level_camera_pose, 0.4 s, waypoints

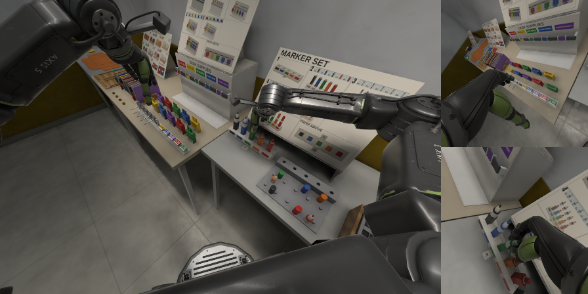R 144 415 473, 0 100 0, 17 0 99, 11, tips 15 34 124, 24 59 125, 5 60 125, -10 43 56, -22 42 50. L -211 224 420, 0 100 0, 21 0 -98, 96, tips 15 12 123, 21 -106 124, 4 -106 125, -13 -107 122, -28 -104 102. Base. Camera 524, 0 76 66, 100 0 0
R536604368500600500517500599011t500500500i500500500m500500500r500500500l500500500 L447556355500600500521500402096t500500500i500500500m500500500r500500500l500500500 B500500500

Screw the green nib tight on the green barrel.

R536604368501600500546500589000t501517495i498493497m501489494l500500501
